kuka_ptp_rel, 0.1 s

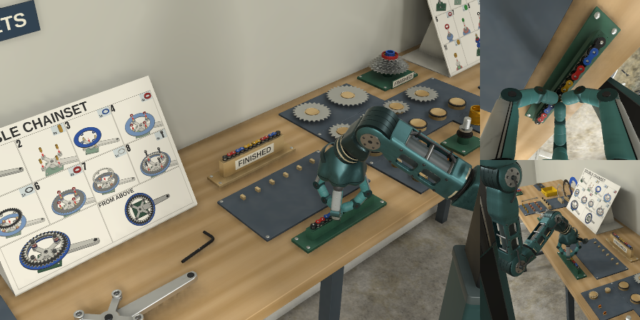R joints -72 -9 126 -15 -80 -158, 199 272 32, 0 0 -100, -67 -74 0, 7, tips 0 -12 136, 10 6 136, -10 6 135. Torso joints 749. Base. Camera -808 364 843, 82 9 -56, 9 -100 -3

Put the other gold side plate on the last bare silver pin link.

GRIP(6.3)
